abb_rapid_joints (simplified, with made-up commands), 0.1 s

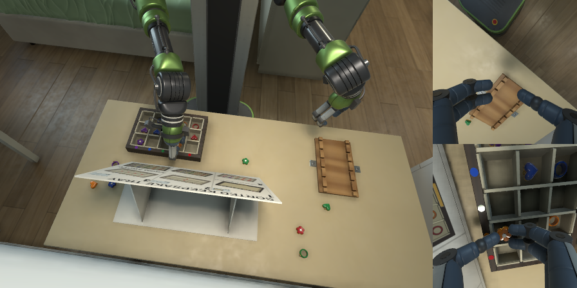R joints -23 -5 87 -18 -52 -148, 439 -88 33, -10 0 -100, -99 3 10, 12, tips 0 -16 130, 12 14 131, -12 12 131. L joints 19 -13 107 -40 -101 -82, 322 379 110, 0 0 -100, -54 84 0, 36, tips 0 27 130, 12 -26 131, -12 -26 131. Torso joints 761. Base. Camera 797 56 730, -48 -3 -88, -11 99 3
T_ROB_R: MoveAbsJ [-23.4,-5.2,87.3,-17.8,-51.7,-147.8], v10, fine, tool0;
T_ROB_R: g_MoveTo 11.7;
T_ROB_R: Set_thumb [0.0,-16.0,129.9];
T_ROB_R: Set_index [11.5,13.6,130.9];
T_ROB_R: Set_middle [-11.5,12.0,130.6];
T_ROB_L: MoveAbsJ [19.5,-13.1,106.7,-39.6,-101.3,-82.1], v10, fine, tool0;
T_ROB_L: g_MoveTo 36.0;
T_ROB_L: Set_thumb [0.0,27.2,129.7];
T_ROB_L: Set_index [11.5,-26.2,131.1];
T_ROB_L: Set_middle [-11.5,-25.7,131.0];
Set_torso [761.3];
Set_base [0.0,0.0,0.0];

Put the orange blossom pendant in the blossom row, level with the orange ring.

T_ROB_R: MoveAbsJ [-23.4,-5.1,87.1,-17.8,-51.5,-147.8], v10, fine, tool0;
T_ROB_R: g_MoveTo 0.0;
T_ROB_R: Set_thumb [0.0,-12.6,129.3];
T_ROB_R: Set_index [11.5,8.0,127.5];
T_ROB_R: Set_middle [-11.5,9.6,129.5];
T_ROB_L: MoveAbsJ [19.5,-13.0,106.6,-39.6,-101.4,-82.1], v10, fine, tool0;
T_ROB_L: Set_thumb [0.0,27.1,129.7];
T_ROB_L: Set_index [11.5,-26.3,131.0];
T_ROB_L: Set_middle [-11.5,-25.7,130.9];
Set_base [0.1,-0.1,0.0];
